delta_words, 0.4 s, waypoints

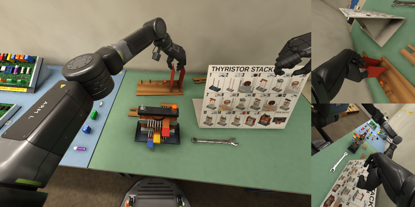R 400 245 302, 0 100 0, -100 0 0, 17, tips 17 25 107, 17 69 108, 6 44 75, -10 40 66, -21 39 59. L 98 387 539, 1 95 31, -99 -3 11, 18, tips 15 -30 124, 21 -63 126, 4 -63 125, -13 -64 122, -28 -66 109. Base. Head 0 48. Camera 562, 0 79 62, 100 0 0

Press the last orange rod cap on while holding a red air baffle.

R right 0 tipaway 0 open 1t501499500i500500500m500500500r500500499l500500500 L down 25 tipaway 0 open 1t500500500i500500500m500500500r500499500l500500500 B500500500 E501500
